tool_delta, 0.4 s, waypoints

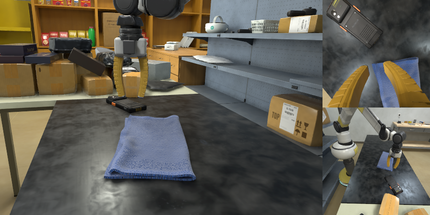R -85 175 714, 1 100 0, 100 -1 0, 38. Camera 248, 1 28 96, 100 -2 0

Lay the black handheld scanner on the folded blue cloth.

R517497501500500484540
